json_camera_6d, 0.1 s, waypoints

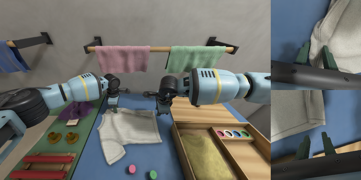R 131 122 518, 0 64 77, 2 -77 64, 29. L -126 126 595, 0 82 58, -1 58 -82, 32. Base. Head 0 38. Camera 482, 0 -79 -61
{"right": {"position": [0.131, 0.122, 0.518], "rotation": [-1.000, -0.018, 0.010, 0.021, -0.767, 0.642], "gripper": 0.029}, "left": {"position": [-0.126, 0.126, 0.595], "rotation": [1.000, 0.006, -0.008, -0.010, 0.575, -0.818], "gripper": 0.032}, "base": [0.000, 0.000, 0.000], "head": [0.001, 0.661]}

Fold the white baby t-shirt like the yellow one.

{"right": {"position": [0.131, 0.122, 0.519], "rotation": [-1.000, -0.018, 0.010, 0.021, -0.766, 0.642], "gripper": 0.029}, "left": {"position": [-0.126, 0.128, 0.597], "rotation": [1.000, 0.006, -0.006, -0.009, 0.591, -0.807], "gripper": 0.032}, "base": [0.000, 0.000, 0.000], "head": [0.002, 0.679]}
